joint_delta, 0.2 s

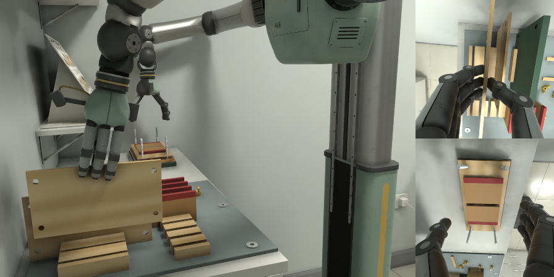R joints 78 79 -88 92 -78 2 -84, 453 -516 1030, 2 8 -100, -99 -11 -3, 117, tips 0 -68 145, 23 66 147, 0 67 147, -23 66 147. L joints 102 34 -121 87 -57 0 -126, 654 235 1050, 26 0 -97, 1 -100 0, 0, tips 0 11 144, 23 -7 146, 0 -7 146, -23 -7 146. Torso joints 892. Base. Camera 640 908 1236, -28 -94 -21, -96 29 -3

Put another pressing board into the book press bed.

R503506511503496568430499t500499500i500500500r500500500 L548551502624467477556500t500476486i500512495m500513494r500512494 B500500500
